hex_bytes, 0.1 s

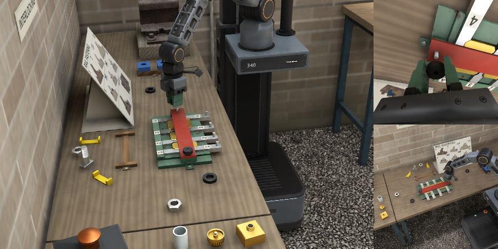R -80 795 1595, 0 100 1, 54 1 -84, 29. Base. Camera 874, -2 49 87, 100 4 0

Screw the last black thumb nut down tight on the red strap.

82B8128227F58087D0FFF800800800
